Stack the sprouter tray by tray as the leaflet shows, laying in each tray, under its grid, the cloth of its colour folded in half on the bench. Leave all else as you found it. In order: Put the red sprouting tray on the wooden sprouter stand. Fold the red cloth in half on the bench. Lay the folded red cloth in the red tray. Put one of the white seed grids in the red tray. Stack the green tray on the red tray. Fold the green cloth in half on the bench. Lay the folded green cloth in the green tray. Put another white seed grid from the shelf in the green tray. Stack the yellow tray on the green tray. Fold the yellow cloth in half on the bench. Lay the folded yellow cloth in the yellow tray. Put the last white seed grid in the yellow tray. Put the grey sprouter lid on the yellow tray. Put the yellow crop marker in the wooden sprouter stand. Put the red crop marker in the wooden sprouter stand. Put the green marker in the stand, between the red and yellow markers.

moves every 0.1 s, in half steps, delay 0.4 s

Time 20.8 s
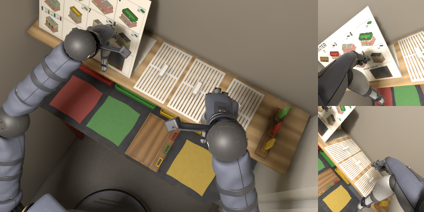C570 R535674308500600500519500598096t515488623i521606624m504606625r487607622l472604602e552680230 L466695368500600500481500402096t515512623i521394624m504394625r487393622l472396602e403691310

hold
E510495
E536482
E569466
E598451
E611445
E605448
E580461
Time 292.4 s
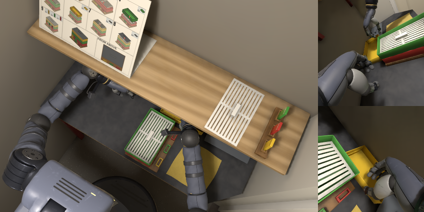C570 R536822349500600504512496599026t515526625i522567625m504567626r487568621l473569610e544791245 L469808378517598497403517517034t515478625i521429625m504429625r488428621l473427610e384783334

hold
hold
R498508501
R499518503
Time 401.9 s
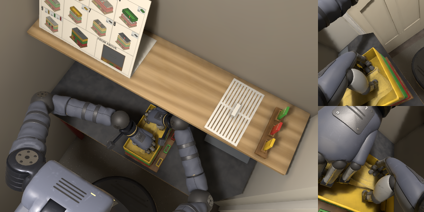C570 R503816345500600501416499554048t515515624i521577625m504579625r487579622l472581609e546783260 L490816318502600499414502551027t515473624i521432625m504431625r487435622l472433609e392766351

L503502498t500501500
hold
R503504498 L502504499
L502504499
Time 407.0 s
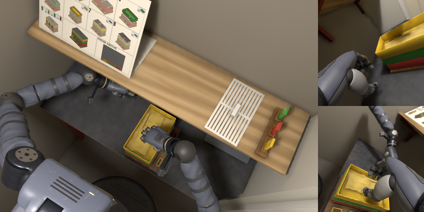C570 R499782315486599506422486561033t515523624i521571625m504571625r487572622l472574609e558777239 L472808377534594497406534508037t515479624i521427625m504427625r487427622l472425609e367755345

R500458500e499460503 Le511480491
R500460500e499460503 Le511480491
R500460500e500460500 L502498499e512480493
R500464500e499460498 Le513480490
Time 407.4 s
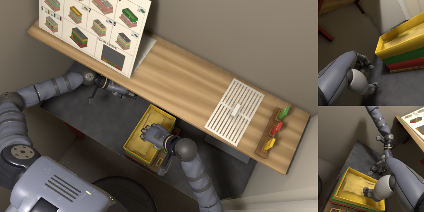C570 R499774315486599506422486561033t515523624i521571625m504571625r487572622l472574609e558769239 L473808376534594497406534508037t515479624i521427625m504427625r487427622l472425609e369751344

R500468500e499464498 Le513482490
R502474499e499470498 Le509486492
R500480500e500478500 Le507488496
R500484500e498484501
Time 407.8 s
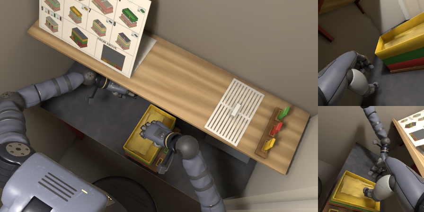C570 R499765315486599506422485561033t515523624i521571625m504571625r487572622l472574609e558761239 L473808376534594497406534508037t515479624i521427625m504427625r487427622l472425609e371747342

R500490500 L500498500
hold
hold
R496480498497500495500
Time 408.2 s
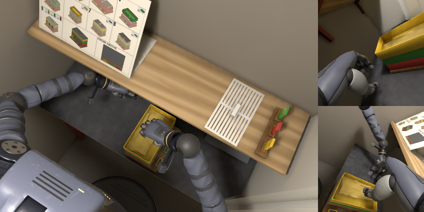C570 R499760315486599506422486561033t515523624i521571625m504571625r487572622l472574609e558754239 L473808376534594497406534508037t515479624i521427625m504427625r487427622l472425609e374744341

R491458496494502490500
R486434496491502484500
R487416498490504483500
R494406501491502484500
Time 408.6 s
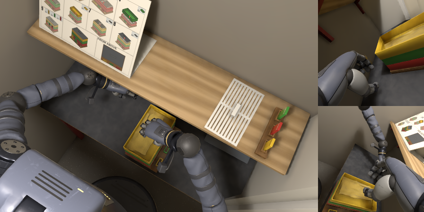C570 R499759315487599506422486561033t515523624i521571625m504571625r487572622l472574609e557753239 L473808376534594497406534508037t515479624i521427625m504427625r487427622l472425609e374743340

R505408501493500488500e518426575
R527416503496496498500e534426536
R550424503501494506500
R568434505504494511500
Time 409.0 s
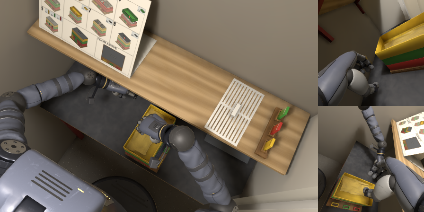C570 R497744314498600500422498563033t515523624i521571625m504571625r487572622l472574609e559746253 L473808376534594497406534508037t515479624i521427625m504427625r487427622l472425609e374743340

R576444507503494512500
R581458513502494511500
R587472514505494509500
R588488516506496503500
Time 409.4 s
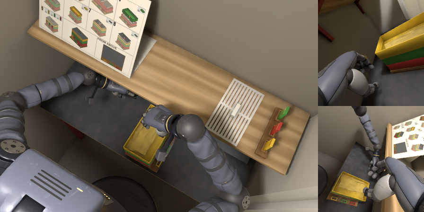C570 R504726315498600499421500561033t515523624i521571625m504571625r487572622l472574609e565732262 L473808376534594497406534508037t515479624i521427625m504427625r487427622l472425609e374743340

R589498518508498498500
R590504520508498493500
R589506522508500493500e522474474
R587506526508500493500e521472476
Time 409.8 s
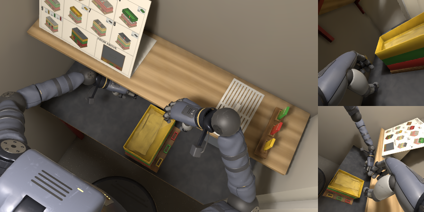C570 R521718318491600501418492557033t515523624i521571625m504571625r487572622l472574609e570728257 L473808376534594497406534508037t515479624i521427625m504427625r487427622l472425609e374743340

R587508526508500493500e514478488
R587512526507498492500
R586514529503498489500
R583518531502498487500
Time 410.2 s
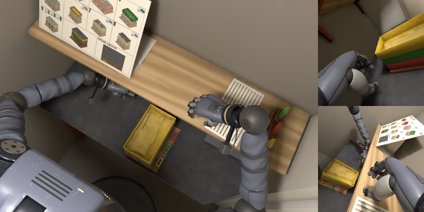C570 R541719323494600507418491556033t515523624i521571625m504571625r487572622l472574609e574725251 L473808376534594497406534508037t515479624i521427625m504427625r487427622l472425609e374743340

R576524532502498487500
R561524525502498487500
R543516519501500490500
R522508510501500495500
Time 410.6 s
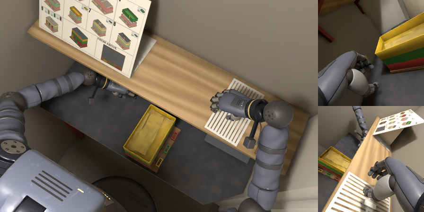C570 R560722329500599510416495555033t515523624i521571625m504571625r487572622l472574609e576721250 L473808376534594497406534508037t515479624i521427625m504427625r487427622l472425609e374743340

R506502503
hold
hold
hold
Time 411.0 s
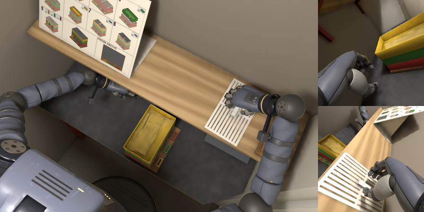C570 R572726334507599511416500554033t515523624i521571625m504571625r487572622l472574609e575718253 L473808376534594497406534508037t515479624i521427625m504427625r487427622l472425609e374743340

hold
R502504499
R503508501
R501512502
R501512502
R501510502
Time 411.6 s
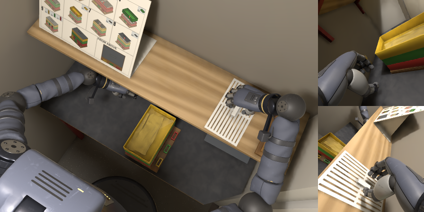C570 R572726334508599512416500554033t515523624i521571625m504571625r487572622l472574609e575718254 L473808376534594497406534508037t515479624i521427625m504427625r487427622l472425609e374743340

R501510502
R501512502
R501512502
R500512500
